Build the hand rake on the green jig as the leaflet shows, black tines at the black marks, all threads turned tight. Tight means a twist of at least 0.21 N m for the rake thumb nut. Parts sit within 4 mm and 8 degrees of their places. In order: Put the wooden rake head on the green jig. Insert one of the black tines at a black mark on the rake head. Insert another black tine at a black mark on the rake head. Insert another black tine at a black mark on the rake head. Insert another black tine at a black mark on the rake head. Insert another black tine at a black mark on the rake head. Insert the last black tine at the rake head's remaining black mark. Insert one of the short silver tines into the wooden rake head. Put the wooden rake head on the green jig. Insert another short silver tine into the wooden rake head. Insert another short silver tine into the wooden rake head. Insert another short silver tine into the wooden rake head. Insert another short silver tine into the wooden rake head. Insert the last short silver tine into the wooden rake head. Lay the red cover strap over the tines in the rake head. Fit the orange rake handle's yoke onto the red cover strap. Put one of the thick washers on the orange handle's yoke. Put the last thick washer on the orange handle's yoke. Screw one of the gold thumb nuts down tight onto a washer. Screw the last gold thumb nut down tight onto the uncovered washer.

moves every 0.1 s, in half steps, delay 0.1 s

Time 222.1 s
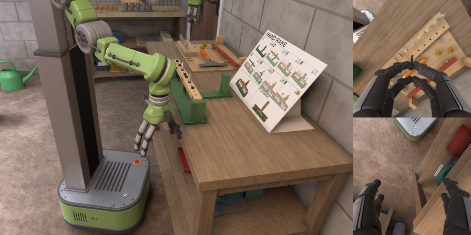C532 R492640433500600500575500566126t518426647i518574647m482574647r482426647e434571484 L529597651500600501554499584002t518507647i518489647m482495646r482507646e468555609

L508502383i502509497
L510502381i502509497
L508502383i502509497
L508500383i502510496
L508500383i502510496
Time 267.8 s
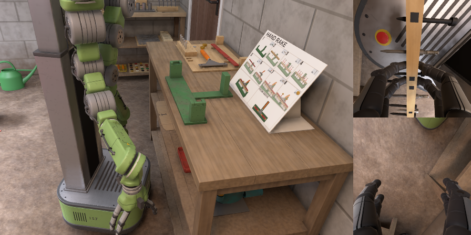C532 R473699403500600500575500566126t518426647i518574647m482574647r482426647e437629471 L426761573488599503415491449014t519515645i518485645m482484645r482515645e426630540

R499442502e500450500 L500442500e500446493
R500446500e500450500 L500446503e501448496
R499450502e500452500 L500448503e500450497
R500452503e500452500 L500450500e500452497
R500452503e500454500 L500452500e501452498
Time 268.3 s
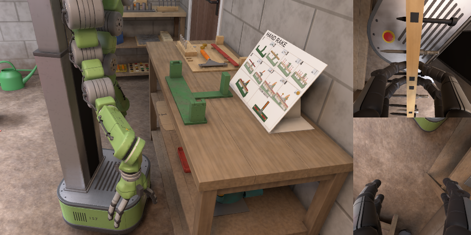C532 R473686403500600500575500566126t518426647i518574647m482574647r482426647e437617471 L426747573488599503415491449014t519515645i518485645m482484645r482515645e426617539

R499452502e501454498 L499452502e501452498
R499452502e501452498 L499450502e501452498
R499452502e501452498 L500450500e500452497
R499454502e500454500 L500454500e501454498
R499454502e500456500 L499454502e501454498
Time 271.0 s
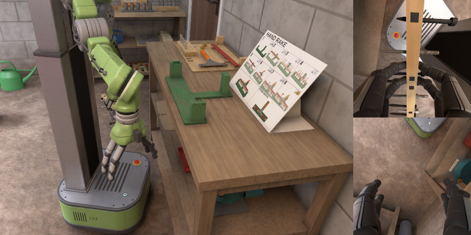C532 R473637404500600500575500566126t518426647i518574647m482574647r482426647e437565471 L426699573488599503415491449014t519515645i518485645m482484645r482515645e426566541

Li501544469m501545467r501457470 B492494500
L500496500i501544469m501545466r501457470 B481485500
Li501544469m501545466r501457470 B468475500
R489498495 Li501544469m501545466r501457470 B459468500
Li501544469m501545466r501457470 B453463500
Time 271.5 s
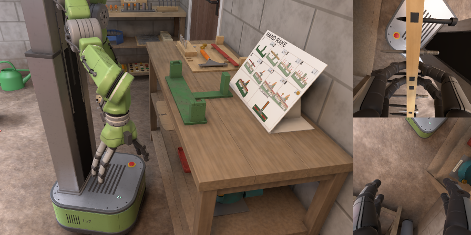C532 R464636399499600500575501566126t518426647i518574647m482574647r482426647e429565467 L417699568487599503415490449014t519515645i518485645m482484645r482515645e418566536

Li501544469m501545466r501457470 B452462500
Li501544469m501545466r501456470 B454464499
Li501544469m501545466r501456470 B460469499
Li501544469m501545466r501456470 B469475500
Li501544469m501545466r501457470 B481484501
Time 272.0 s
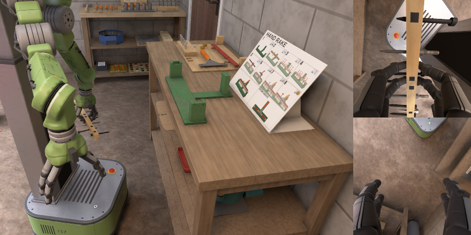C532 R437637382501600501575499566126t518426647i518574647m482574647r482426647e403565451 L390698551488599503414492449014t519515645i518485645m482484645r482515645e393566520

Li501544469m501545466r501457470 B492494500
Li501544469m501545466r501456470
Li501544469m501545466r501456470
Li501544469m501545466r501457470
Lt499471483i501544469m501545466r501457470
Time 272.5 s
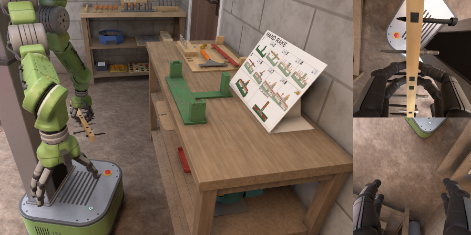C532 R435636381500600500575500566126t518426647i518574647m482574647r482426647e398565448 L388699550488599503415491449014t519515645i518485645m482484645r482515645e388566517

Li501544469m501545466r501457470
Li501544469m501545466r501457470
Li501544469m501545466r501457470
Li501544469m501545466r501457470
Li501544469m501545466r501457470
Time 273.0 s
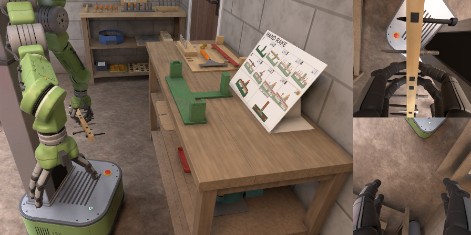C532 R434637380500600500575500566126t518426647i518574647m482574647r482426647e398565447 L387698549488599503414491449015t519515645i518485645m482484645r482515645e388566517

Li501544469m501545466r501457470
L501496508i501544469m501545466r501457470
L505496521i501544469m501545466r501457470
L509496539i501544469m501545466r501457470
L515494555i501544469m501545466r501457470
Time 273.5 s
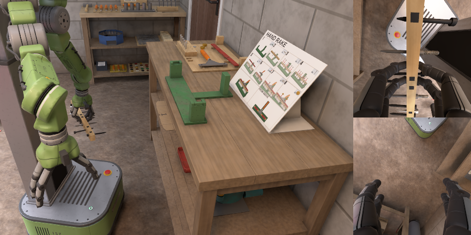C532 R434637380500600500575500566126t518426647i518574647m482574647r482426647e398565448 L388698552488599503414491449015t519515645i518485645m482484645r482515645e388567517

L516490573i501544469m501545466r501457470
L515486588499500502500i501544469m501545466r501457470
L511480597499500504500i501544470m501545466r501457471
L506474598497500508500i501544470m501545466r501457471
L500468596496500509500i501544470m501545466r501457471
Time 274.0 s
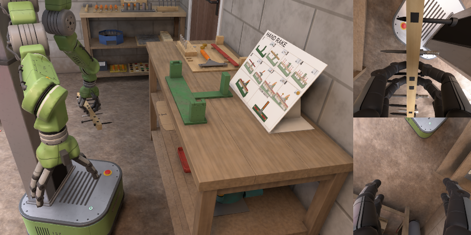C532 R434637380500600500575500566126t518426647i518574647m482574647r482426647e398565448 L392695572486599502415489449015t519515645i518485645m482484645r482515645e391571525

L497462596496500509500i501544470m501545466r501457471
L498456592497500510500i501544470m501546466r501457471
L500450589497500510500i501544470m501546466r501457471
L502444583497500510500i501544470m501546466r501457471
L504436580497500510500i501544470m501546466r501457471
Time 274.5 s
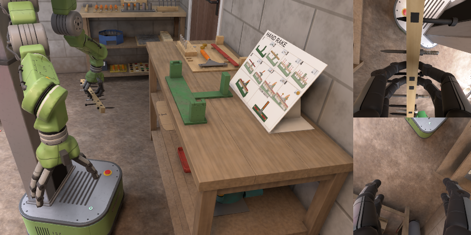C532 R434637380500600500575500566126t518426647i518574647m482574647r482426647e398565447 L392684596477597499416480450015t519515645i518485645m482484645r482515645e394575537

L506430574496500509500t499471484i501544470m501546466r501457471
L508426570497500508500i501544470m501546466r501457471
L509424566497502508500i501544470m501546466r501457471
L511424563496504509500i501544470m501546466r501457471
L516428563497512508500i501544470m501546466r501457471
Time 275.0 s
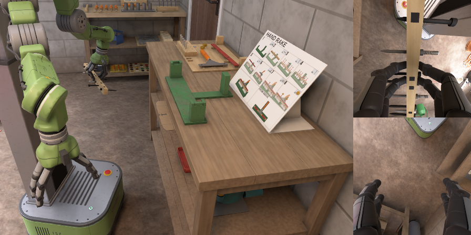C532 R434637380500600500575500566126t518426647i518574647m482574647r482426647e398565447 L393666614470595496417472451015t519515645i518485645m482484645r482515645e395575547

L519436566499526504500i501544470m501546466r501457471
L521438567502534501500i501544470m501546466r501457471
L522438565500536500500i501544470m501546466r501457471
L526436563500538500500i501544470m501546466r501457471
L531434562500538500500i501544470m501546466r501457471
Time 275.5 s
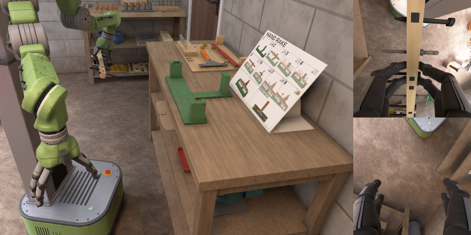C532 R434637380500600500575500566126t518426647i518574647m482574647r482426647e398565447 L399650630467595503409469474015t519515645i518485645m482484645r482515645e397574556

L534432559502536501500i501544470m501546466r501457471
L536432556503536500500i501544470m501546466r501457471
L540434554501538498500i501544470m501546466r501457471
L542436548500538500500i501544470m501546466r501457471
L546438546500536500500i501544470m501546466r501457471
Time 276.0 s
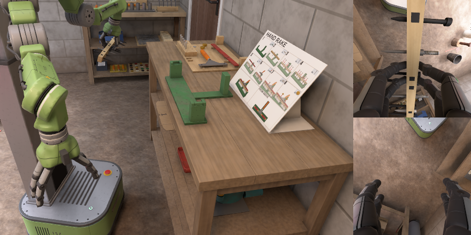C532 R434637380500600500575500566126t518426647i518574647m482574647r482426647e398565447 L409633645470595514405469506015t519515645i518485645m482484645r482515645e399572564

L548442540500536500500i501544470m501546466r501457471
L551448535500536500500i501544470m501546465r501457471
L555452530501538498500i501544470m501546465r501457471
L561454522501538498500i501544470m501546465r501457471
L568454515501536498500i501544470m501546465r501457471
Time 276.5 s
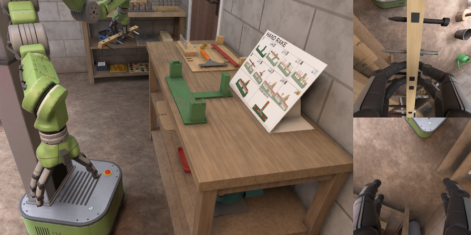C532 R434636380500600500575500566126t518426647i518574647m482574647r482426647e398565447 L422620655476595522412469537015t519515645i518485645m482484645r482515645e403570572

L579456508501536498500i501544470m501546465r501457471
L583458501500536500500i501544470m501546465r501457471
L586458493500538500500i501544470m501546465r501457471
L589462486501536498500i501544470m501546465r501457471
L588466477501536498500i501544470m501546465r501457471
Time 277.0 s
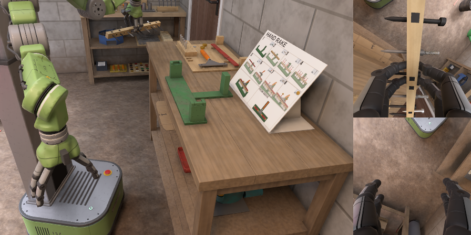C532 R434636380500600500575500566126t518426647i518574647m482574647r482426647e398565447 L444609656484594529429469563014t519515645i518485645m482484645r482515645e408567577

L586470471501536498500i501543470m501546465r501457471
L581476463500538497500i501544470m501546465r501457471e517500500
L578482458500538497500i501544470m501546465r501457471e518502496
Re500500500 L574488452500536500500i501543470m501546465r501457471e515504493
L570490447500536500500i501544470m501546465r501457471
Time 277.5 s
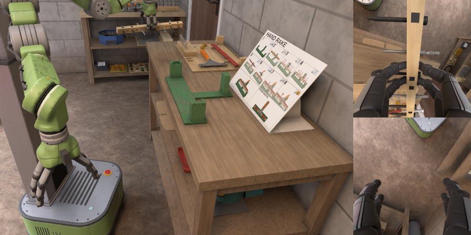C532 R434636380500600500575500566126t518426647i518574647m482574647r482426647e398566448 L466604647495594533454469583014t519515645i518485645m482484645r482515645e413566578

L567492445500538497500i501544470m501546465r501457471
L565490441500538497500i501543470m501546465r501457471
L563492437500536497500i501543470m501546465r501457471
L559492432498536499500i501544470m501546465r501457471
L557494428498538499500i501543470m501546465r501457471
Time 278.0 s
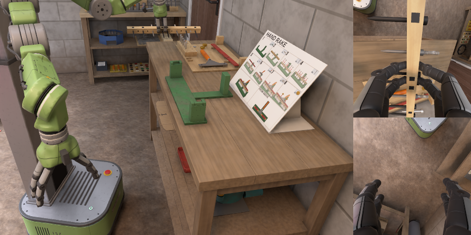C532 R434637380500600500575500566126t518426647i518574647m482574647r482426647e398565448 L485602632506594533483469593014t519515645i518485645m482484645r482515645e417566576

L554492425498538499500i501543470m501546465r501457471
L551494423500536497500i501544470m501546465r501457471
L547494421500536497500i501543470m501546465r501457471
L544494416498538499500i501543470m501546465r501457471
L539494415498538499500i501543470m501546465r501457471
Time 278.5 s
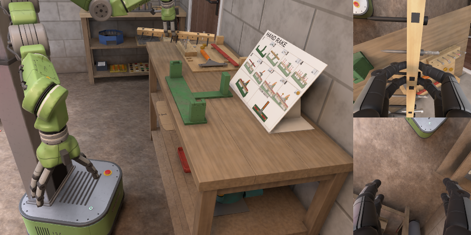C532 R434637380500600500575500566126t518426647i518574647m482574647r482426647e398565448 L499602612516594529515469594014t519515645i518485645m482484645r482515645e419567572

L536494413498538499500i501543470m501546465r501457471
L533494410498536499500i501543470m501546465r501457471
L529494410498536499500i501543470m501546464r501457471
L522496408498536499500i501543470m501546464r501457471
L516498406498538499500i501543470m501546464r501457471
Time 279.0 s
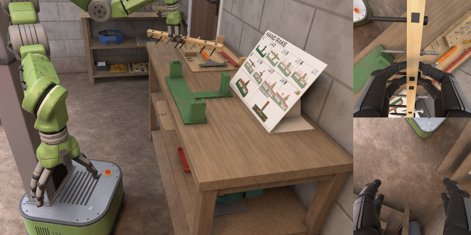C532 R434637380500600500575500566126t518426647i518574647m482574647r482426647e398565448 L508601588524595522545469584014t519515645i518485645m482484645r482515645e420566568

L510498404498538499500i501543470m501546464r501457471
L502496405498538499500i501543470m501546464r501457471
L495496405498536499500i501543470m501546464r501457471
L486496406498536499500i501543470m501546464r501457471
L479498406498538499500i501543470m501546464r501457471
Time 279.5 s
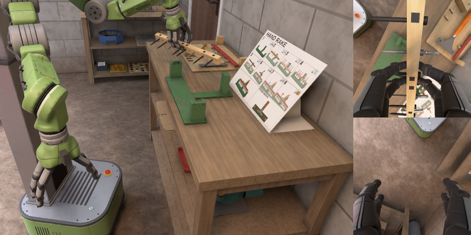C532 R434637380500600500575500566126t518426647i518574647m482574647r482426647e398565448 L510601563530595513570469564014t519515645i518485645m482484645r482515645e419567563

L474498410498538499500
L469498411497536500500
L465498415497536500500
L461496420497534500500
L463498431498530499500
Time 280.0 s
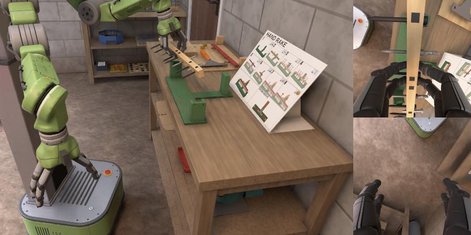C532 R434637380500600500575500566126t518426647i518574647m482574647r482426647e398565448 L503602539532595502587469538014t519515645i518485645m482484645r482515645e414568561

L467496444498526499500
L474498461499520502500
L480496476499514502500
L488498489
L494498495497502500500
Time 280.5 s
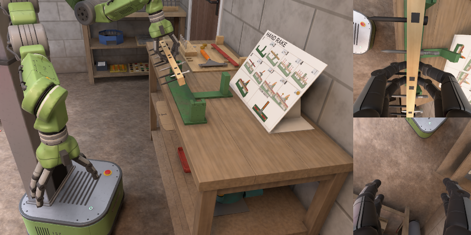C532 R434637380500600500575500566126t518426647i518574647m482574647r482426647e398565448 L496602527532595496593469521014t519515645i518485645m482484645r482515645e411568560

hold
hold
L498496503498500499500
hold
L500496503500500497500
L509498504500500490500
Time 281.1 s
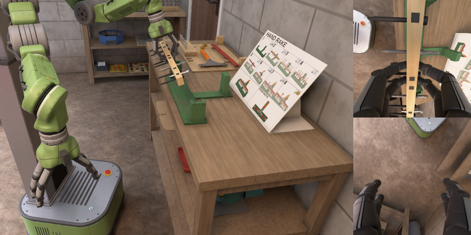C532 R434637380500600500575500566126t518426647i518574647m482574647r482426647e398565448 L496602526532595495593470521014t519515645i518485645m482484645r482515645e410568560

L517498507502500484500
L521498508502500480500
L521498508504500478500
L520500507504500478500
L521500508504500478500
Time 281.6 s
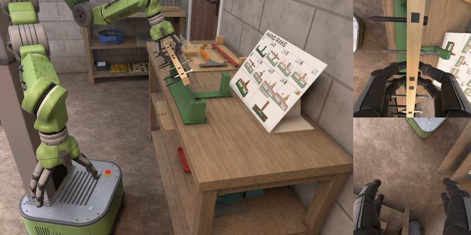C532 R434637380500600500575500566126t518426647i518574647m482574647r482426647e398565448 L501602527544590497588457520014t518515645i518485645m482485645r482515645e408571561

L520504507504500478500i501543471m501546464r501457471
L518504506504500478500
L512504504503500475500
L508504503503500475500
L502506504504500474500
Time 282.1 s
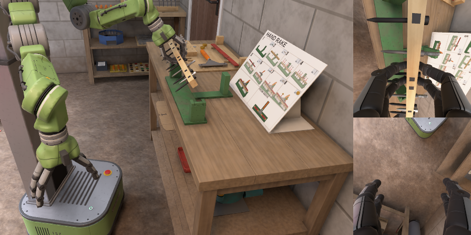C532 R434637380500600500575500566126t518426647i518574647m482574647r482426647e398565448 L508603528561579501578440518014t518515645i518486645m482484645r482515645e404574563

L502506504504500474500
L503506502502500474500i501541472m501546464r501457471
L504508505503498475500
L502506504503498475500
L503506500502500474500
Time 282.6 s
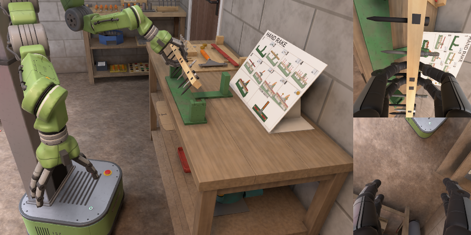C532 R434637380500600500575500566126t518426647i518574647m482574647r482426647e398565448 L510606530577564505563423515013t518515645i518486645m482484645r482515645e397577567

L500510503503502475500
L500510503504500474500
L502512504507500470500
L502518504506500467500
L499520504506500465500
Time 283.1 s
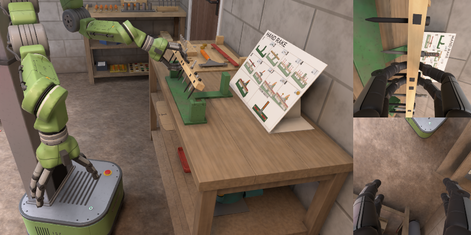C532 R434637380500600500575500566126t518426647i518574647m482574647r482426647e398565448 L511608529590544507543410511013t518515645i518486645m482484645r482515645e393580570

L498520503507500463500
L499520502507500463500
L500520503507500463500
L500518503507500466500
L500514500505500469500
